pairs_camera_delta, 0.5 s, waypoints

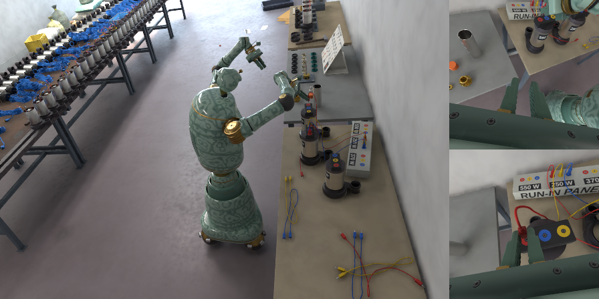R 507 -319 2162, 80 53 26, -17 63 -76, 12. L 258 -555 2348, 61 79 0, -68 53 -50, 19. Base. Camera 1428, -17 -78 -61

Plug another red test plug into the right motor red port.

R: position x=+0 y=+9 z=+9 grip=-12 | L: position x=+0 y=+0 z=+0 | base forward=+0 left=+0 turn_left=+0.0
